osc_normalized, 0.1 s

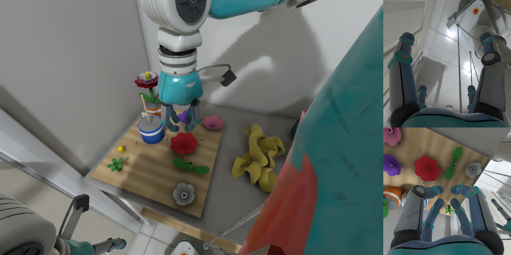R 306 -219 197, 0 0 -100, 0 100 0, 23, tips 0 -19 123, 18 0 123, 0 18 123, -18 0 123. L 248 84 73, -3 18 -98, 8 -98 -18, 126, tips 0 73 123, 73 0 123, 0 -73 123, -73 0 123. Base. Head -48 46. Camera 130 -59 427, 47 -51 -72, -74 -67 0

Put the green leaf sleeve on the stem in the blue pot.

[-0.025, 0.013, -0.127, 0.000, 0.000, 0.000, 0.63, 0.000, 0.000, 0.000, 0.000, 0.000, 0.000, 0.000, 0.000, 0.000, 0.000, 0.000, 0.000, 0.000, 0.000, 0.000, 0.000, 0.000, 0.000, -1.00, 0.000, 0.000, 0.000, 0.000, 0.000, 0.000, 0.000, 0.000, 0.000, 0.000, 0.000, 0.000, 0.000, 0.000, 0.000, 0.000, 0.000]
